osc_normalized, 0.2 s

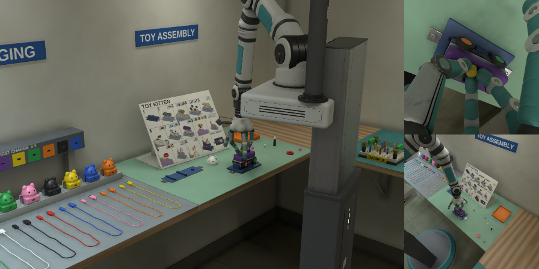R 369 -269 83, -1 0 -100, -61 -79 0, 12, tips 0 -14 147, 89 -29 145, 8 11 147, -8 11 148, -89 -29 145. Base. Camera -467 1634 811, 45 -84 -30, -88 -48 0

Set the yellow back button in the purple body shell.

[0.000, 0.000, 0.000, 0.000, 0.000, 0.000, 0.84, 0.000, -0.007, -0.002, 0.000, 0.000, 0.000, 0.000, 0.000, 0.000, -0.007, 0.002, 0.001, 0.000, 0.000, 0.000, 0.000, 0.000, 0.000]
